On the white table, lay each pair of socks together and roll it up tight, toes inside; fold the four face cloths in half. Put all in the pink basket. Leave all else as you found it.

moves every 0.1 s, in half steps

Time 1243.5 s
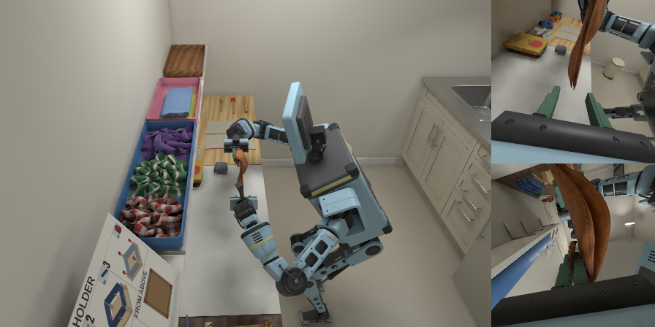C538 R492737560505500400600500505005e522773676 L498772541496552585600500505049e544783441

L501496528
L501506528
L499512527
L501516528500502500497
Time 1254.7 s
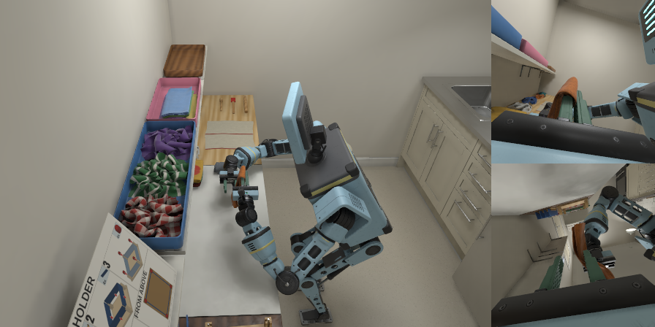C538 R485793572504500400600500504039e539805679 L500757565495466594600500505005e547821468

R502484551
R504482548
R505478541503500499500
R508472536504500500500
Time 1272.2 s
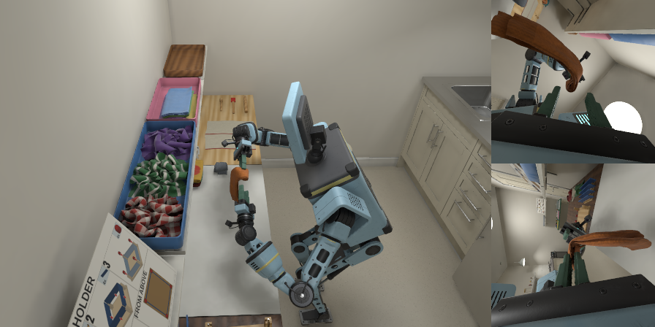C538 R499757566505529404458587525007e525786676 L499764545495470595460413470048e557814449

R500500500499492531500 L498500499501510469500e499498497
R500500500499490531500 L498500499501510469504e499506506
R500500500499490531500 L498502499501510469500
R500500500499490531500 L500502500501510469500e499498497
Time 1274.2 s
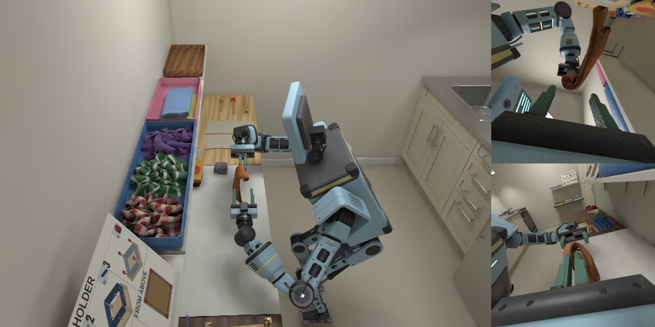C538 R499757566504529404400500496007e524793670 L499765544495472596400500495064e557811447

L500500500
hold
hold
hold
hold
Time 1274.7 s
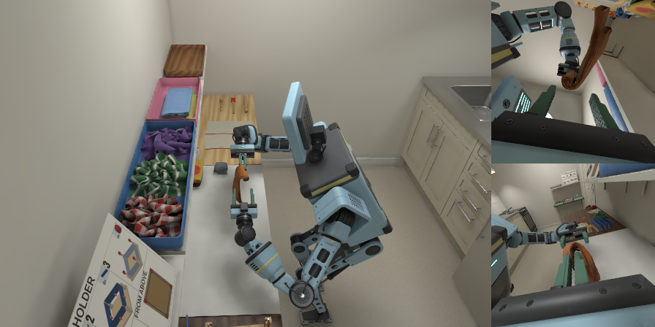C538 R499757566504529404400500496007e524793670 L499765544495472596400500495064e557811447

hold
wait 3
L500498504499502493504e495502504
L499494511499504486508
L497490514498506478500
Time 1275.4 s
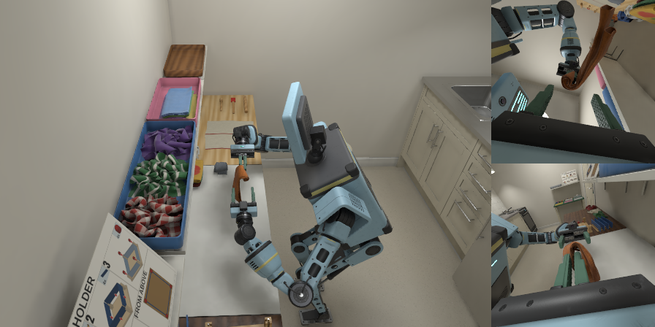C538 R499757566504529404400500496007e524793670 L498764546495473596400507497072e556811448

L497490519497508471505
L496490520498508470500
L497490523498508470500
L497490526499506477500
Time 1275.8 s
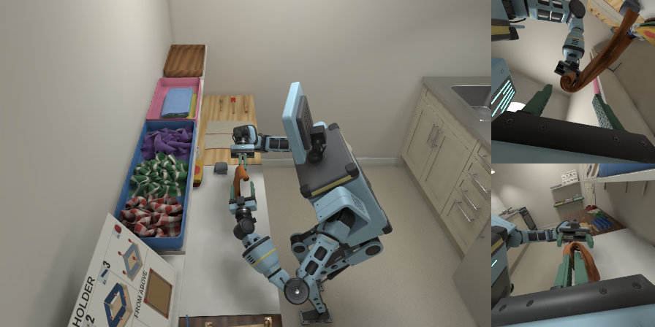C538 R499757566504529404400500496007e524793670 L498762550495476597404529503077e551806447

L497490530500504487500
L497490535
L498490538
L500490538
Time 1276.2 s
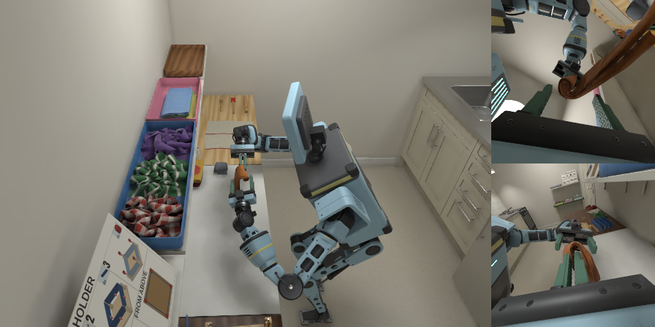C538 R499757566504529404400500496007e524793670 L497759558496475597406533504077e546804450

L499492536498500499497
L501494528498500499496
L500496521
L501498512500500500497
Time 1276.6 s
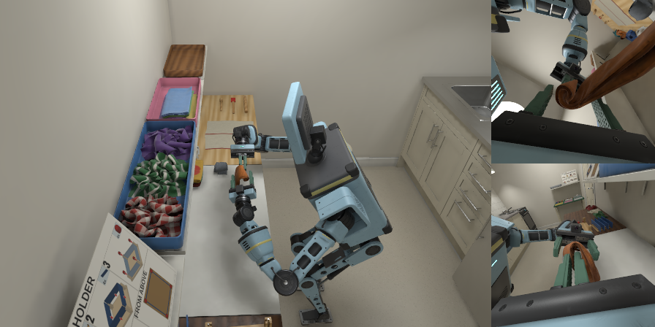C538 R499757566504529404400500496007e524793670 L497758564496476597406533504070e542803453

hold
L500500500500500500497
hold
L502500501500500500497
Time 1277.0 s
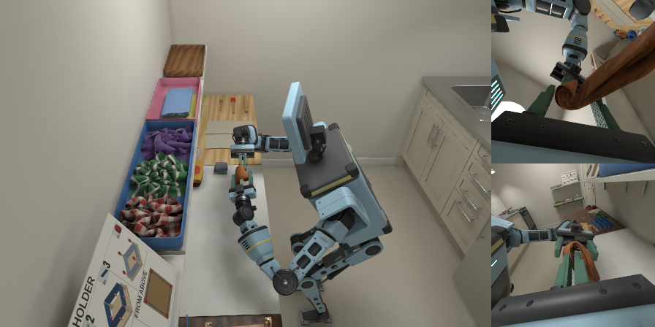C538 R499757566504529404400500496007e524793670 L497758564496476597406533504064e541802454

hold
L501500498500500500497
hold
L500500500500500500497
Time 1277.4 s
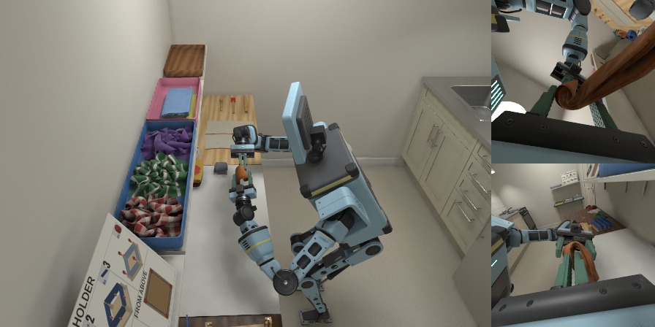C538 R499757566504529404400500496007e524793670 L497758564496476597406533504058e541802453

hold
L500500500500500500497
L500500500
hold
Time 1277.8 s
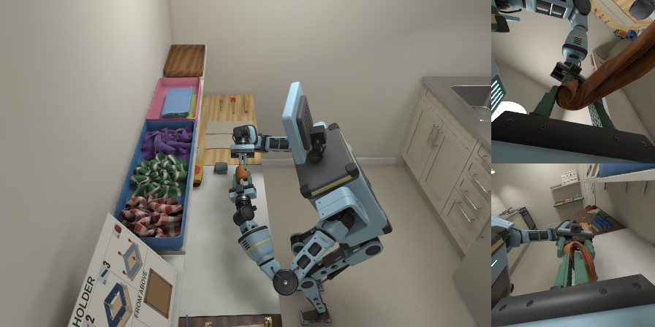C538 R499757566504529404400500496007e524793670 L497758564496476597406533504055e541802453

hold
hold
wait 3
L500500500500500500497
L500500500500500500496
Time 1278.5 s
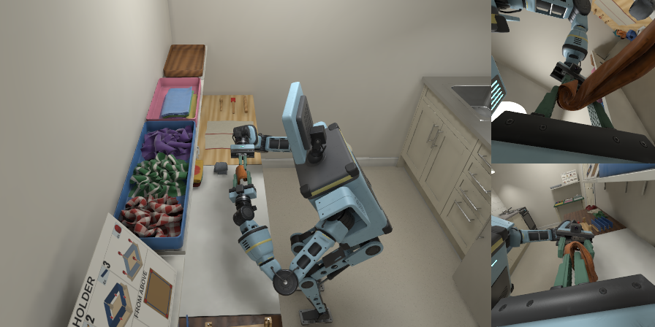C538 R499757566504529404400500496007e524793670 L497758564496476597406533504051e541802453

hold
L500500500500500500497
hold
L500500500500500500497
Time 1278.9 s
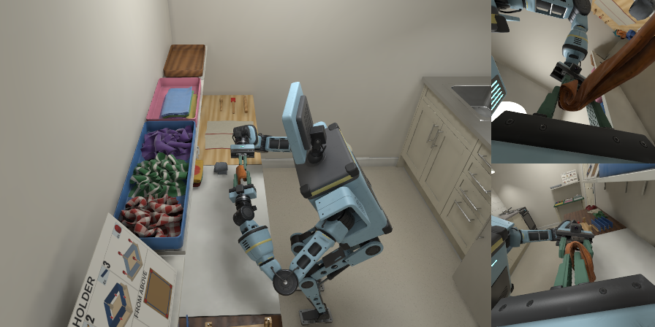C538 R499757566504529404400500496007e524793670 L497758564496476597406533504045e541802453

hold
hold
L500500500500500500497
hold
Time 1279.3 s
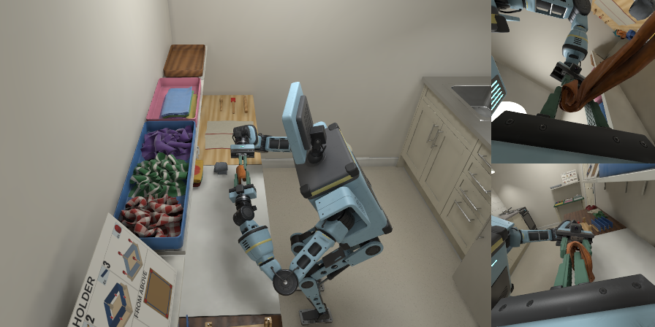C538 R499757566504529404400500496007e524793670 L497758564496476597406533504042e541802453

L500500500500500500497
hold
L500500500500500500497
hold
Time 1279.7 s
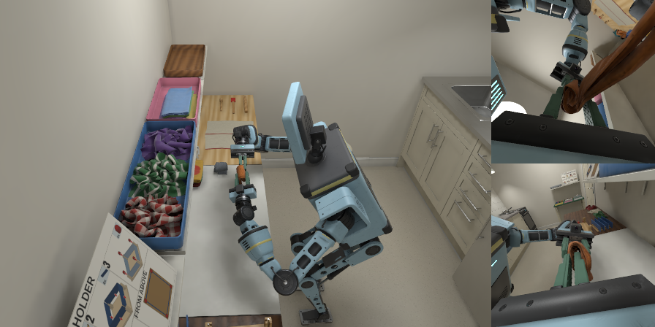C538 R499757566504529404400500496007e524793670 L497758564496476597406533504036e541802453

hold
hold
L500500500500500500497
L500500500500500500508
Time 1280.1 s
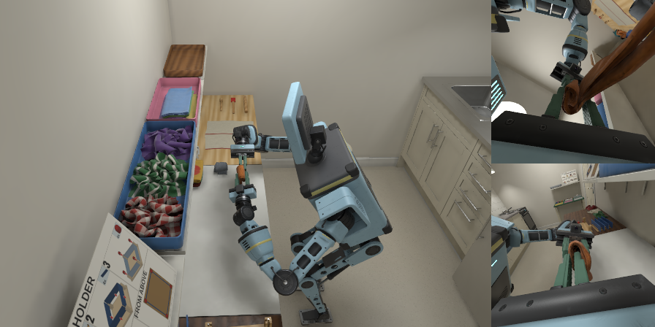C538 R499757566504529404400500496007e524793670 L497758564496476597406533504033e541802453

L500500500500500500497
hold
L500500500500500500497
hold
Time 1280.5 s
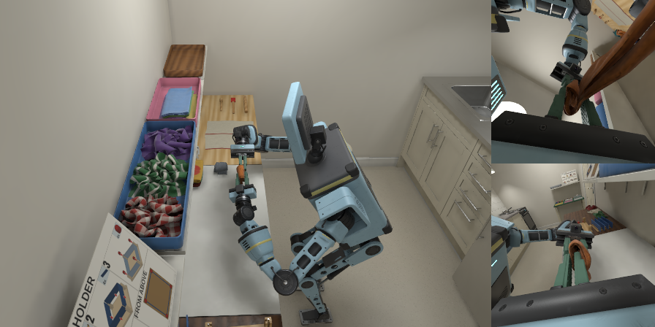C538 R499757566504529404400500496007e524793670 L497758564496476597406533504027e541802453

hold
hold
hold
hold
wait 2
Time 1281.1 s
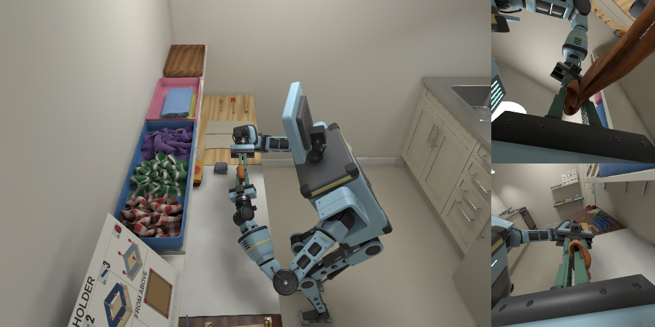C538 R499757566504529404400500496007e524793670 L497758564496476597406533504027e541802453

L500500500500500500497
L500500500500500500496
L500500500500500500497
hold
